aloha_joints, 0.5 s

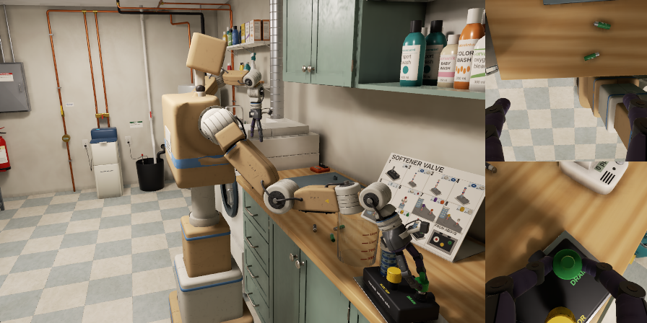R joints 31 31 36 63 9 -73 92, 413 -753 103, 30 -46 -84, -84 -54 0, 27, tips 0 -21 146, 0 23 146. L joints 132 49 -122 106 -84 26 -129, 366 368 275, 0 0 -100, 0 -100 0, 126, tips 0 75 146, 0 -74 147. Torso joints 618. Base. Camera -240 -1400 642, 28 93 -26, 96 -29 -2
[2.307, 0.847, -2.128, 1.854, -1.466, 0.447, -2.245, 1.00, 0.000, 0.075, 0.146, 0.000, -0.074, 0.147, 0.538, 0.549, 0.636, 1.099, 0.159, -1.272, 1.609, 0.22, 0.000, -0.021, 0.146, 0.000, 0.023, 0.146, 0.618, 0.000, 0.000, 0.000]

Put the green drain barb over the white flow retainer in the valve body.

[2.307, 0.847, -2.128, 1.855, -1.466, 0.447, -2.244, 1.00, 0.000, 0.075, 0.146, 0.000, -0.074, 0.147, 0.546, 0.547, 0.641, 1.042, 0.154, -1.216, 1.608, 0.10, 0.000, -0.010, 0.142, 0.000, 0.006, 0.140, 0.618, 0.000, 0.000, 0.000]
